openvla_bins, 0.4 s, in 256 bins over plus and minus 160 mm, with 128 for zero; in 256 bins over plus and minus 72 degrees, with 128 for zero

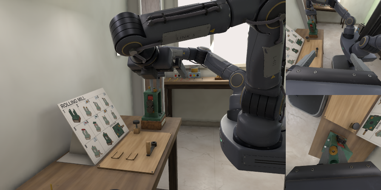R 71 -33 1319, 4 98 19, -97 9 -23, 25. L 60 -60 658, 41 29 87, 90 2 -43, 110. Base. Camera 459, -5 -98 -19

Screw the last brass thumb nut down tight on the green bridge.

128 128 128 132 204 143 35 128 128 128 128 128 128 255 128 128 128
